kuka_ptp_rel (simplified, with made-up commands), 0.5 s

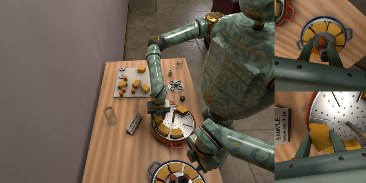R joints 85 9 -98 85 -127 96 153, 447 4 103, -1 0 -100, -96 26 1, 46. L joints 119 60 -117 114 128 -96 80, 421 301 227, 0 0 -100, -3 100 0, 36. Torso joints 399. Base. Camera 648 454 867, -15 -65 -75, -95 30 -7

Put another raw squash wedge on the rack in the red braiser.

R: PTP_REL {A1 -2.95, A2 -0.53, A3 -1.00, A4 -1.64, A5 -1.91, A6 -2.76, A7 0.95}
R: GRIP(42.0)
